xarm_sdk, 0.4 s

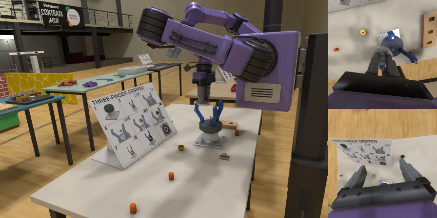R 488 -39 1187, 45 22 -86, 25 -96 -12, 94. L 297 36 998, 1 1 -100, -35 -94 -1, 22. Base. Camera -62 925 1242, 52 -81 -28, -85 -52 -5
right.set_servo_cartesian([488.2, -39.1, 1187.2, -172.2, -29.2, 10.7])
right.set_gripper_position(849)
left.set_servo_cartesian([296.6, 36.1, 998.4, -179.3, -0.2, -20.7])
left.set_gripper_position(202)
base.move(0.0, 0.0, 0.0)

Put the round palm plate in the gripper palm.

right.set_servo_cartesian([488.1, -38.9, 1187.2, -172.1, -29.2, 10.7])
left.set_servo_cartesian([280.8, -6.2, 944.5, -179.9, -0.1, -20.7])
left.set_gripper_position(1)
base.move(0.2, 0.0, 0.0)
